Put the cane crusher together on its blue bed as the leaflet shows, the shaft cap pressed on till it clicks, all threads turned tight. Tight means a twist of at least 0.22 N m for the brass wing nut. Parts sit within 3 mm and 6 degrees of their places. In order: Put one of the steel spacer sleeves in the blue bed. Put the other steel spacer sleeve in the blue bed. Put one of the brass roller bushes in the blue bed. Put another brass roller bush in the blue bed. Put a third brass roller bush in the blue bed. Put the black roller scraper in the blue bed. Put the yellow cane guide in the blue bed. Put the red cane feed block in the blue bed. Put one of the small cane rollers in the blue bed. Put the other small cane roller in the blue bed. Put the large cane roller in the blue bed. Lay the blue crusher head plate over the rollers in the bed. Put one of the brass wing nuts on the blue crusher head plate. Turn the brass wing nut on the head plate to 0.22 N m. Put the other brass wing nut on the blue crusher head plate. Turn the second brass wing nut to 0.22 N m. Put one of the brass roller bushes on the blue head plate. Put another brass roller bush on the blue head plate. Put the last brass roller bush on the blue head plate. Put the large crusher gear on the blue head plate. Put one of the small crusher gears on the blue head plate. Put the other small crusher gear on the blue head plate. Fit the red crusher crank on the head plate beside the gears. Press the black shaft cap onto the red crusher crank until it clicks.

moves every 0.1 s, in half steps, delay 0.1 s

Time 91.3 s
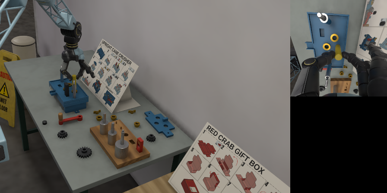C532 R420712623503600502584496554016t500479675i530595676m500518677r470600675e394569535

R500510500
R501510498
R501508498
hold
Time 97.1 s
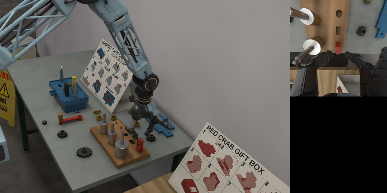C532 R515719517503600502584496554036t500469675i530625657m500528678r470625657e457554481

R499552502t500509498i500497502m500485496r500497502
R500544500t500501500i500500499m500499500r500500499
R498528499t500503500i500500499m500496500r500500499
Rt500509498i500496503m500489497r500496503
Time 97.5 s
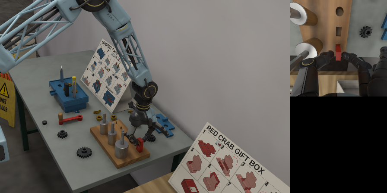C532 R515728517503600501584497554023t500474675i530623658m500520676r470623658e460560483

Rt500500501i500502499m500503501r500502499
Rt500498501i500501500r500501499
Rt500497501i500503498m500504502r500503498
R501498498503500499500t500505499i500497502m500490498r500497502
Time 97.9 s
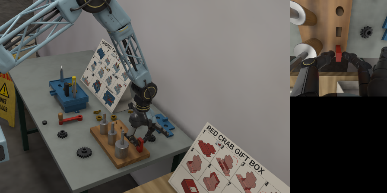C532 R514728517503600502584496554024t500475675i530624657m500522677r470624658e461560484

Rt500513496i500494505m500479493r500493506
Rt500502501i500501499m500501501r500500499
Rt500499501m500503502r500503497
Rt500505499i500499501m500493498r500501500
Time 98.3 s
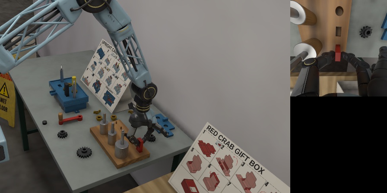C532 R515728517504600503584495554014t500479675i530622659m500516677r470621660e461560483

R500500500t500513495i500493506m500479492r500496504
Rt500516494m500476489r500492506
Ri500492506r500492506
Rt500516494i500492506m500478490r500492506
